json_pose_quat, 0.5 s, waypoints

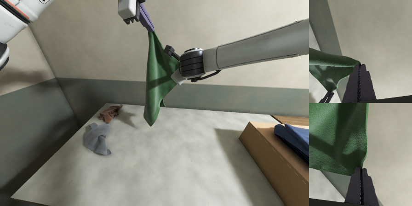R 689 -89 1233, 95 -11 -28, 13 -67 73, 3. L 694 81 1404, 82 -32 -48, 50 -1 87, 2. Base. Head 6 31. Camera 160 9 1359, 85 9 -52, 10 -99 0
{"right": {"position": [0.689, -0.089, 1.233], "rotation": [0.282, 0.745, 0.290, 0.530], "gripper": 0.003}, "left": {"position": [0.694, 0.081, 1.404], "rotation": [0.445, 0.665, 0.543, 0.254], "gripper": 0.002}, "base": [0.000, 0.000, 0.000], "head": [0.101, 0.548]}

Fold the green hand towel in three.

{"right": {"position": [0.694, -0.110, 1.267], "rotation": [0.310, 0.703, 0.418, 0.484]}, "left": {"position": [0.700, 0.092, 1.389], "rotation": [0.467, 0.674, 0.522, 0.233]}, "head": [0.103, 0.549]}
